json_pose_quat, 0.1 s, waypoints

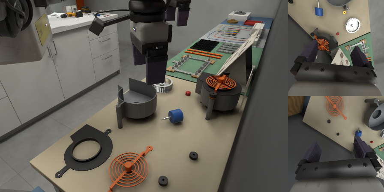R 353 -379 361, 0 0 -100, 0 100 0, 94. L 570 -56 394, 0 0 -100, 0 100 0, 94. Base. Camera 236 -746 535, 23 81 -54, 96 -29 -1
{"right": {"position": [0.353, -0.379, 0.361], "rotation": [0.001, 0.000, 1.000, 0.001], "gripper": 0.094}, "left": {"position": [0.570, -0.056, 0.394], "rotation": [0.001, 0.001, -1.000, 0.000], "gripper": 0.094}, "base": [0.000, 0.000, 0.000]}

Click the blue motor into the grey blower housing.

{"right": {"rotation": [0.000, 0.000, 1.000, 0.000]}, "left": {"position": [0.569, -0.055, 0.394], "rotation": [0.000, 0.001, -1.000, 0.000]}, "base": [0.048, 0.041, -0.129]}
